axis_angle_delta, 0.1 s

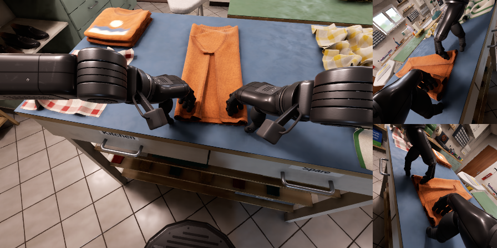R 431 -73 878, 8 7 -99, 76 64 11, 42, tips 14 18 124, 21 75 125, 4 76 125, -13 76 122, -27 77 110. L 431 81 878, 8 -7 -99, -76 64 -11, 42, tips 15 -18 124, 22 -75 126, 4 -75 126, -13 -76 122, -27 -78 109. Base. Head 9 46. Camera 158 12 1241, 55 10 -83, 15 -99 -3

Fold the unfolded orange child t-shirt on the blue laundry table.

right position: 0.0 0.0 -0.3; rotation: 0.88 0.46 0.05 0.1; gripper: 4.1; thumb: 0.1 0.2 0.0; index: 0.0 0.0 0.0; middle: 0.0 -0.1 0.0; ring: 0.0 -0.2 0.0; little: 0.0 -0.2 0.0
left position: 0.1 0.0 -0.3; rotation: 0.21 0.07 0.97 0.1; gripper: 4.1; thumb: 0.0 -0.1 0.0; index: -0.1 0.1 0.0; middle: 0.0 0.0 0.0; ring: 0.0 0.2 0.0; little: 0.0 0.2 0.0
base: 0.0 0.0 0.0
head: -0.1 0.0
